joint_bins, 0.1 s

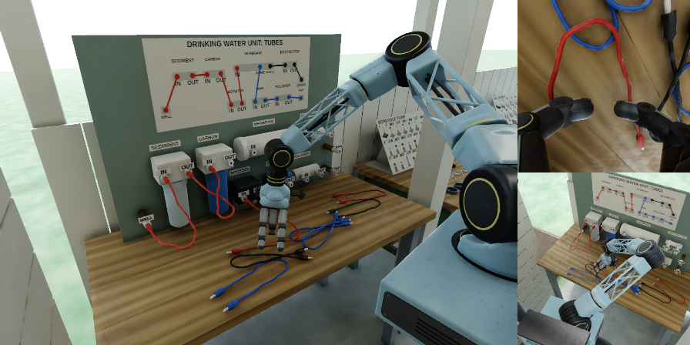R joints 43 62 60 116 -75 49 -75, 655 41 49, 6 6 -100, -71 70 0, 24, tips 0 -25 158, 30 124 157, 0 23 160, -30 123 158. Torso joints 535. Base. Camera 8 627 636, 71 -58 -39, -64 -76 -3

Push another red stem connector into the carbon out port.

128 128 128 128 128 128 128 43 128 128 128 128 128 128 128 128 128 128 128 128 128 128 128 128
